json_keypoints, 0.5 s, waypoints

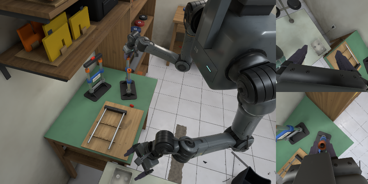R 339 -549 285, 16 -29 -94, -88 -47 0, 28. L 410 269 313, 54 1 -84, 31 -93 19, 94. Base. Camera 473 563 1088, -14 -67 -73, -99 15 5
{"right": {"points": [319.8, -513.4, 398.1, 360.4, -537.5, 285.3, 318.3, -560.1, 285.1]}, "left": {"points": [345.5, 268.6, 414.4, 428.1, 216.4, 324.3, 392.2, 322.3, 302.2]}, "base": [0.0, 0.0, 0.000]}

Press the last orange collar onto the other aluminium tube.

{"right": {"points": [319.8, -513.7, 381.6, 348.2, -544.4, 268.7, 330.6, -553.8, 268.6]}, "left": {"points": [345.5, 268.7, 414.4, 428.0, 216.5, 324.3, 392.1, 322.4, 302.2]}, "base": [0.0, -0.1, 0.000]}
